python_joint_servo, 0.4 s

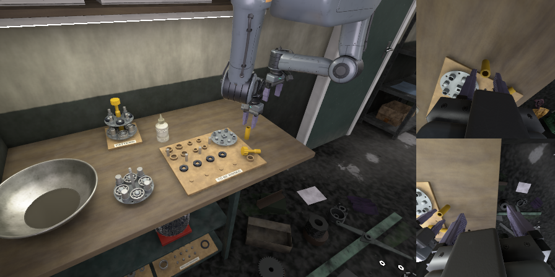R joints -19 -2 -5 108 69 -87 -65, 274 -281 1001, 0 0 -100, 0 -100 0, 94. L joints 5 -2 -60 70 -11 -75 -9, 244 -91 912, 0 1 -100, -98 -18 0, 40. Torso joints 739. Base. Camera -345 695 1519, 60 -53 -60, -63 -77 4
right.servo_j([-0.332, -0.028, -0.089, 1.878, 1.205, -1.511, -1.129])
right.gripper.move(0.094)
left.servo_j([0.083, -0.039, -1.055, 1.226, -0.190, -1.301, -0.154])
left.gripper.move(0.040)
torso.move(0.739)
base.move(0.000, 0.000, 0.000)

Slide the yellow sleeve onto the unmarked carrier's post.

left.servo_j([0.114, -0.075, -1.074, 1.065, -0.170, -1.177, -0.160])
